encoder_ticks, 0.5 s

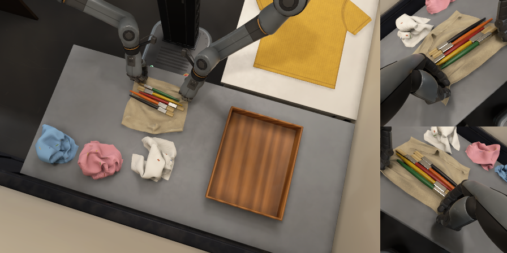R joints 48 34 -106 99 4 -55 118, 400 19 20, -15 17 -98, 99 7 -14, 5, tips 17 36 124, 24 58 125, 6 57 125, -14 58 121. L joints 39 68 -100 104 -4 -25 104, 412 210 19, -19 -13 -97, -97 19 17, 4, tips 17 -37 124, 24 -57 125, 6 -57 125, -13 -57 121. Torso joints 820. Base. Camera 787 349 1165, -19 -6 -98, -30 95 0
2594,2438,838,3178,2093,1426,3392,5,17,36,124,24,58,125,6,57,125,-14,58,121,2488,2821,907,3226,2008,1769,3232,4,17,-37,124,24,-57,125,6,-57,125,-13,-57,121,820,0,0,2048

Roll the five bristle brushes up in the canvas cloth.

2547,2426,832,3158,1912,1359,3466,5,17,37,124,25,58,125,6,57,124,-14,58,121,2486,2818,908,3222,2008,1772,3233,5,17,-36,124,24,-56,125,6,-59,126,-13,-57,121,820,0,0,2048
